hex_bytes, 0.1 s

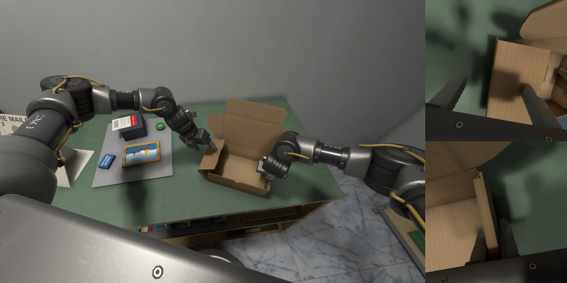R 246 693 371, 17 92 35, 95 -6 -32, 12. L -30 621 448, 44 90 2, 84 -41 -36, 84. Base. Head 15 52. Camera 1514, 0 79 62, 100 0 0

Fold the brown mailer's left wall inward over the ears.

800800800800800800E948368548447FA897837433800800800800800
